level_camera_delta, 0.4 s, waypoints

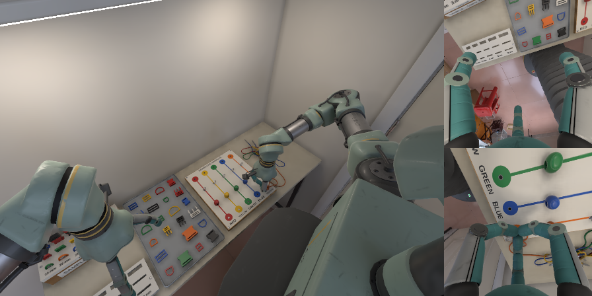R 163 726 472, 0 100 0, 4 0 100, 3, tips 0 -8 133, 7 4 133, -11 6 132. L -207 467 136, 0 100 0, 62 0 78, 142, tips 0 82 147, 71 -41 147, -71 -41 147. Base. Camera 1537, 0 73 69, 100 1 0

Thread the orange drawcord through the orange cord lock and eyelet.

R504535514500500501497t500503498i496498497m505498498 L501500500500500500500 B500500500
